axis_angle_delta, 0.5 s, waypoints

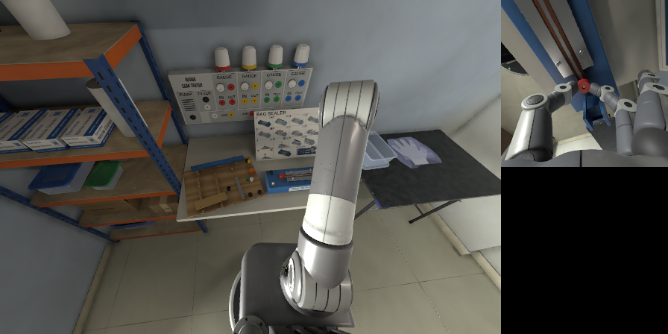R 576 -224 940, 0 0 -100, 93 -36 0, 16, tips 0 -22 175, 30 101 174, 0 17 177, -30 101 174. Base. Camera 15 157 1683, 61 1 -79, 2 -100 0

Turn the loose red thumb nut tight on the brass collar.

position: 0.1 0.3 0.1; rotation: -0.01 0.00 -1.00 17.9; gripper: 0.2; thumb: 0.0 2.6 -1.2; index: 0.0 -0.1 0.1; middle: 0.0 -3.6 -1.9; ring: 0.0 -0.6 0.2
base: 0.0 0.0 0.0
